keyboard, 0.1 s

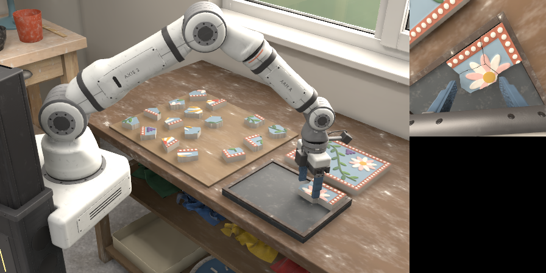R 294 817 1131, 0 100 0, 27 0 -96, 73. Base. Camera 873, 0 51 86, 100 -1 0

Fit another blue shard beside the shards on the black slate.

> a14 r5 w10 q2 x3
